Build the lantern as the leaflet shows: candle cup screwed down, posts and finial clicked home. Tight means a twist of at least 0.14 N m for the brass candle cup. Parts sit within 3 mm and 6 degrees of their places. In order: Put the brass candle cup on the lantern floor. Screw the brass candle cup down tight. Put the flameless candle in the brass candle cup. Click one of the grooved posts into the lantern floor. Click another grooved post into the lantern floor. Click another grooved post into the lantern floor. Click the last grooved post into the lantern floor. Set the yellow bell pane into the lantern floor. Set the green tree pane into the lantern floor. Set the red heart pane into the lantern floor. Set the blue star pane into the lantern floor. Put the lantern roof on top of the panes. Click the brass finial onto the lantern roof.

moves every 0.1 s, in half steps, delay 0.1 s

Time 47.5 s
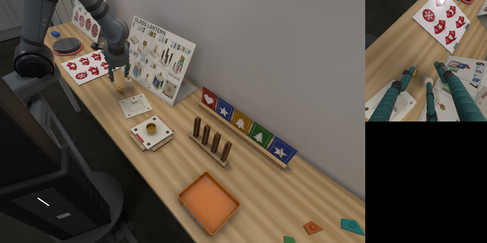C549 R423647458472588538450453573063e414534415

R481498529508490503500
R492498512504496501500
R498498506502498501500
hold
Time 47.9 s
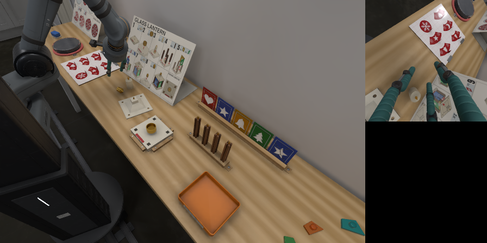C549 R418647467466585540444448564063e415536420

hold
R500500500
hold
R503498499500502500500
R515490493500514500500
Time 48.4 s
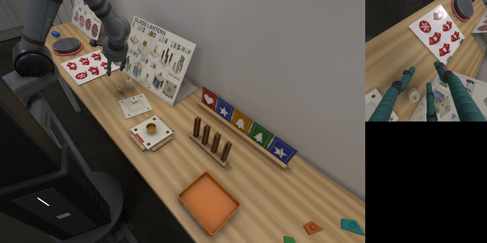C549 R418647467465585540444447564063e415536420

R528482486500526500500
R536484481500530500500
R541494480500532500500
R545500480500532500500
